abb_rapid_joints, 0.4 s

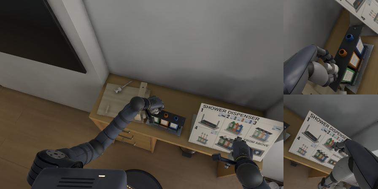R joints 81 92 -86 133 -121 60 -130, 430 -350 1143, 0 0 -100, 100 0 0, 96, tips 15 -12 123, 21 106 124, 4 106 125, -13 107 122, -28 104 102. L joints 21 2 -22 99 -164 80 173, 544 40 989, 0 0 -100, -84 55 0, 23, tips 15 -26 124, 24 -64 125, 6 -65 125, -11 -43 56, -22 -42 51. Torso joints 862. Base. Camera 157 -108 1995, 40 24 -89, 42 -90 -6
T_ROB_R: MoveAbsJ [80.9,91.5,-86.4,133.1,-121.2,59.6,-129.7], vmax, fine, tool0;
T_ROB_R: g_MoveTo 96.0;
T_ROB_R: Set_thumb [15.0,-12.0,123.1];
T_ROB_R: Set_index [21.1,105.7,124.2];
T_ROB_R: Set_middle [4.0,106.3,125.3];
T_ROB_R: Set_ring [-12.5,106.7,121.6];
T_ROB_R: Set_little [-28.1,104.4,102.2];
T_ROB_L: MoveAbsJ [21.0,2.2,-22.4,98.6,-164.0,80.1,172.9], vmax, fine, tool0;
T_ROB_L: g_MoveTo 23.0;
T_ROB_L: Set_thumb [15.2,-26.4,123.8];
T_ROB_L: Set_index [23.8,-63.6,125.1];
T_ROB_L: Set_middle [6.1,-65.2,125.5];
T_ROB_L: Set_ring [-10.5,-42.8,56.0];
T_ROB_L: Set_little [-22.2,-42.1,51.1];
Set_torso [861.6];
Set_base [0.0,0.0,0.0];

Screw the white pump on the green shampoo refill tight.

T_ROB_L: MoveAbsJ [21.0,2.2,-22.4,98.7,-164.0,80.3,172.9], vmax, fine, tool0;
T_ROB_L: g_MoveTo 24.1;
T_ROB_L: Set_thumb [15.1,-24.9,124.0];
T_ROB_L: Set_index [24.1,-65.0,125.3];
T_ROB_L: Set_middle [6.3,-66.4,125.3];
T_ROB_L: Set_ring [-10.2,-42.3,56.2];
T_ROB_L: Set_little [-21.7,-41.8,51.1];
Set_base [0.1,0.0,0.0];
